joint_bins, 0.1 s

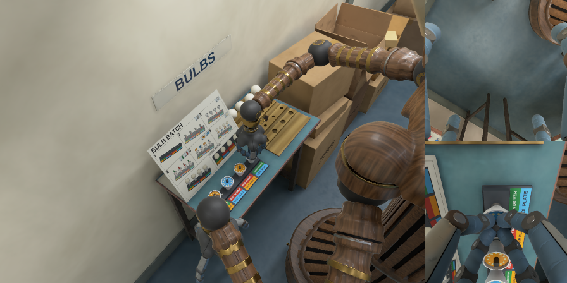R joints 17 72 -97 103 70 -87 -48, 557 88 84, 1 1 -100, -72 69 0, 11, tips 0 -15 178, 15 -1 179, 1 15 179, -14 0 179. L joints -66 -66 102 139 82 -116 111, 318 538 260, 0 0 -100, 0 -100 0, 195, tips 0 110 179, 110 0 179, 0 -110 179, -110 0 179. Torso joints 356. Base. Camera 52 723 1219, 48 -40 -78, -74 -66 -11

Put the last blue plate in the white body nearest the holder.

128 128 129 128 129 127 128 22 128 125 128 131 128 128 128 131 128 125 128 128 128 128 128 128 128 128 128 255 128 128 128 128 128 128 128 128 128 128 128 128 128 128 128 128
